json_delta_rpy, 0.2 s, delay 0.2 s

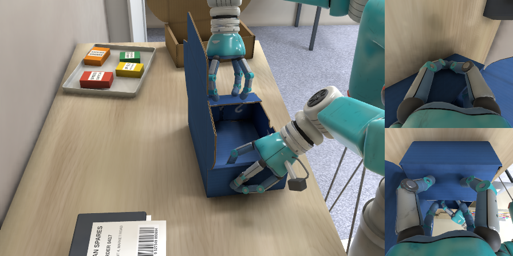R 459 -139 108, 6 42 -90, -66 70 28, 68, tips 0 -41 123, 35 0 123, 0 40 123, -41 0 123. L 493 54 33, 71 -7 -70, 56 66 50, 11, tips 0 6 122, 6 0 122, 0 -19 120, -18 0 121. Base. Camera 698 552 573, -18 -77 -61, -97 23 0

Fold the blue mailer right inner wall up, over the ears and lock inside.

{"right": {"position": {"x": 3.1, "y": -9.9, "z": -8.7}, "rotation": {"roll": -1.4, "pitch": -2.5, "yaw": -0.4}, "index": {"index_x": 1.4, "index_y": 0.0, "index_z": 0.1}}, "left": {"grip": 0.00}}
